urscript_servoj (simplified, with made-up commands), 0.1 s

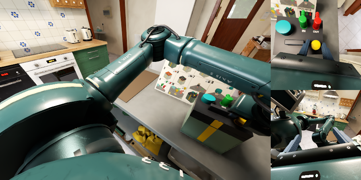R joints 58 29 -6 107 135 -88 137, 332 -126 423, -36 93 -7, 86 36 36, 110. L joints 108 8 -94 106 -111 89 99, 458 -48 199, 62 -1 -78, -1 -100 0, 41. Torso joints 356. Base. Head 48 39. Camera 87 64 455, 52 58 -63, 74 -67 0
right: servoj([1.0206, 0.5042, -0.0966, 1.8656, 2.3560, -1.5432, 2.3826])
right: rq_move(0)
left: servoj([1.8887, 0.1406, -1.6326, 1.8555, -1.9408, 1.5574, 1.7245])
left: rq_move(160)
set_torso([0.356])
set_base([0.000, 0.000, 0.0000])
set_head([0.8360, 0.6810])

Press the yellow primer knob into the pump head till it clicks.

right: servoj([1.0199, 0.5045, -0.0963, 1.8664, 2.3561, -1.5430, 2.3827])
left: servoj([1.9014, 0.1436, -1.6189, 1.8530, -1.9240, 1.5663, 1.7145])
set_base([0.000, 0.000, -0.0001])
